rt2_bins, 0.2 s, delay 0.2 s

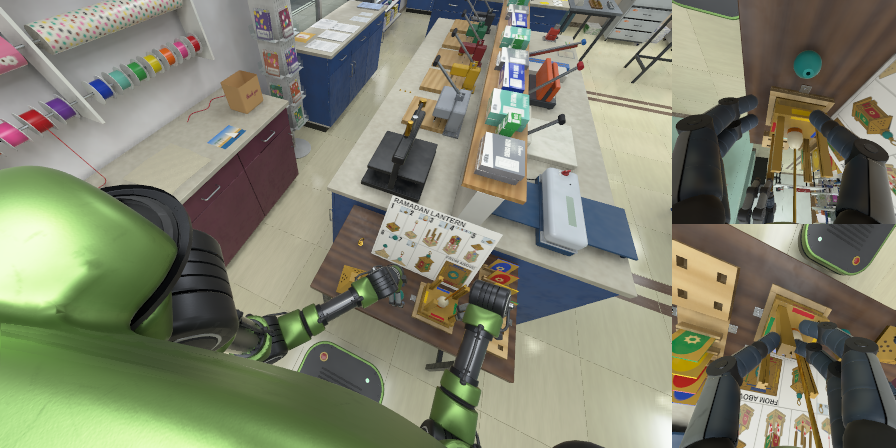R 434 -287 190, 1 7 -100, -47 88 6, 14, tips 0 -12 145, 12 24 146, -12 13 148. L 427 -75 141, 3 -41 -91, 99 12 -2, 55, tips 0 37 145, 12 -36 147, -12 -36 146. Base. Camera 96 29 984, 50 24 -83, 43 -90 0

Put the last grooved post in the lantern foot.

0 128 128 126 128 128 128 254 128 128 128 128 128 128 128 128 128 128 128 128 128 128 128 143 128 128 128 128 128 128 128 128 128 128 128 128
